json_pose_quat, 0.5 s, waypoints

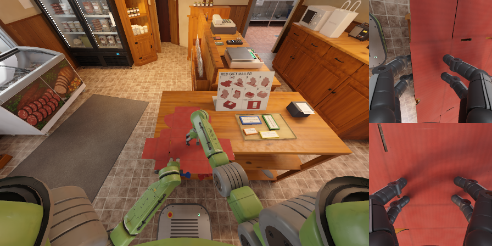R 517 -77 877, 1 0 -100, 1 100 0, 79, tips 19 -48 147, 18 48 146, -18 47 146, -18 -49 146. L 347 55 873, 45 -1 -89, 89 -1 45, 41, tips 18 28 147, 18 -29 147, -18 -29 147, -18 28 147. Base. Head 0 52. Camera 101 0 1606, 62 0 -78, 0 -100 0
{"right": {"position": [0.517, -0.077, 0.877], "rotation": [0.006, 0.007, 1.000, 0.002], "gripper": 0.079, "thumb": [0.019, -0.048, 0.147], "index": [0.018, 0.048, 0.146], "middle": [-0.018, 0.047, 0.146], "ring": [-0.018, -0.049, 0.146]}, "left": {"position": [0.347, 0.055, 0.873], "rotation": [0.168, 0.693, 0.683, 0.161], "gripper": 0.041, "thumb": [0.018, 0.028, 0.147], "index": [0.018, -0.029, 0.147], "middle": [-0.018, -0.029, 0.147], "ring": [-0.018, 0.028, 0.147]}, "base": [0.000, 0.000, 0.000], "head": [0.000, 0.902]}

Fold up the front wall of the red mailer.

{"right": {"position": [0.515, -0.077, 0.863], "rotation": [0.000, 0.007, 1.000, 0.000], "gripper": 0.081, "index": [0.018, 0.049, 0.147], "middle": [-0.018, 0.049, 0.146], "ring": [-0.018, -0.047, 0.147]}, "left": {"position": [0.369, 0.055, 0.920], "rotation": [0.146, 0.698, 0.688, 0.138], "gripper": 0.040, "index": [0.018, -0.027, 0.147], "middle": [-0.018, -0.027, 0.146], "ring": [-0.018, 0.028, 0.146]}}
